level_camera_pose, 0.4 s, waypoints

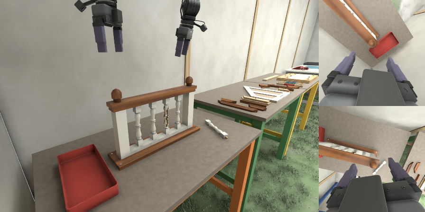R 115 14 863, -17 98 13, 44 -4 90, 94. L -166 -12 576, 0 100 0, -27 0 -96, 94. Base. Camera 451, -1 33 94, 100 2 0
R529503466483598513544496590094 L458497394500600500473500404094 B500500500

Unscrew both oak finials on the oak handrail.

R540497460500600500550500587094
